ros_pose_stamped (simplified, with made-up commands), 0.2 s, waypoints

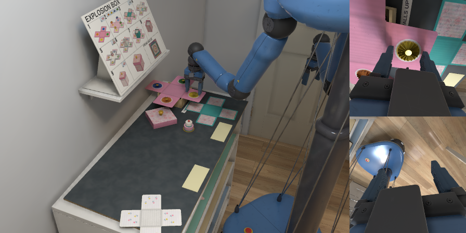R 289 -369 966, 0 0 -100, 0 -100 0, 94. L 537 226 960, 0 0 -100, -84 -54 0, 58. Base. Camera -700 1139 1881, 69 -44 -58, -54 -84 1
right_pose: {position: {x: 0.2893, y: -0.3692, z: 0.9661}, orientation: {x: 1.000, y: 0.000, z: 0.000, w: 0.000}}
right_gripper: {position: 0.0940}
left_pose: {position: {x: 0.5371, y: 0.2264, z: 0.9597}, orientation: {x: -0.879, y: 0.478, z: 0.001, w: 0.002}}
left_gripper: {position: 0.0579}
base: {forward: 0.0000, left: 0.0000, turn_left: 0.000}

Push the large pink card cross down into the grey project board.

right_pose: {position: {x: 0.2895, y: -0.3692, z: 0.9661}, orientation: {x: 1.000, y: 0.000, z: 0.000, w: 0.000}}
left_pose: {position: {x: 0.5532, y: 0.2361, z: 0.9647}, orientation: {x: -0.879, y: 0.478, z: 0.001, w: 0.002}}
base: {forward: 0.0000, left: -0.0001, turn_left: 0.000}
